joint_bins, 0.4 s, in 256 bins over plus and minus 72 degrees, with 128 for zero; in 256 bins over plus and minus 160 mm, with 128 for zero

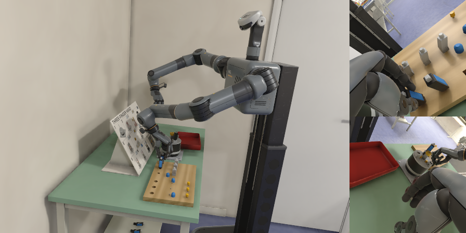R joints 57 93 -82 82 141 -76 -115, 428 -478 170, -1 0 -100, -18 98 0, 36, tips 17 20 123, 26 73 125, 6 73 124, -13 40 66. L joints 63 13 -76 65 93 -101 -132, 463 3 64, 0 1 -100, 96 -27 0, 12, tips 16 -32 124, 25 -60 126, 6 -61 125, -13 -41 60. Torso joints 760. Base. Camera 692 1313 679, -20 -94 -29, -98 18 8

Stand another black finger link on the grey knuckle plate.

128 128 128 128 128 128 128 95 128 128 128 128 128 128 128 128 128 128 128 128 129 130 130 132 129 126 131 0 128 128 128 128 128 128 128 128 128 128 127 126 128 128 128 128
